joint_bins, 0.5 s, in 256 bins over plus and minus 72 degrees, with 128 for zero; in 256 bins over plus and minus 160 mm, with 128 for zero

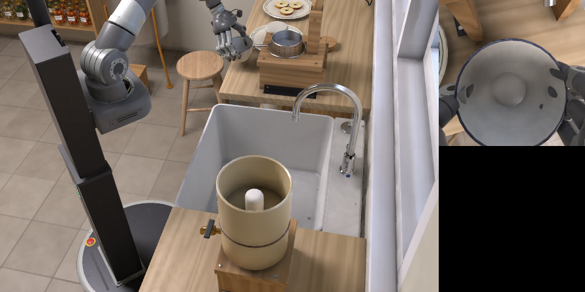R joints -21 52 14 84 147 -70 56, 672 185 429, 24 -47 -85, -89 -45 0, 96, tips 0 -61 175, 30 56 178, 0 58 178, -30 50 178. Torso joints 868. Camera -226 -1270 1520, 33 64 -70, 86 -51 -6

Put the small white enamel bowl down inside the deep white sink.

132 113 126 158 114 146 131 136 128 128 128 128 128 128 128 128 128 128 128 128 128
